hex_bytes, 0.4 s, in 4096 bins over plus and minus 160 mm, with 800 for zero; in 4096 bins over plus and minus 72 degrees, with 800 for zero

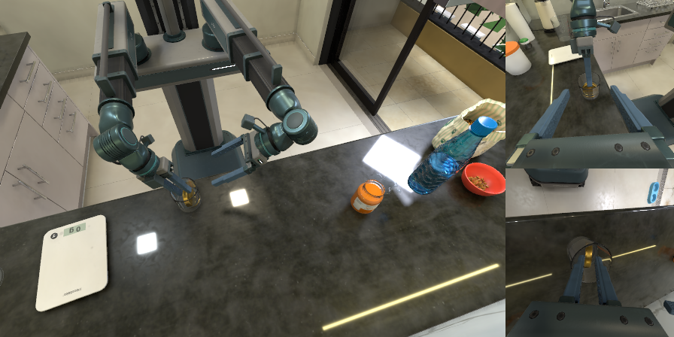R -210 622 347, 36 93 3, 93 -37 10, 20. L -100 526 362, -84 53 -9, -10 0 99, 80. Camera 704, -1 83 56, 100 1 0

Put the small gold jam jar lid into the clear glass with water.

7F686E70E6C880C807C0D800800800800800800000
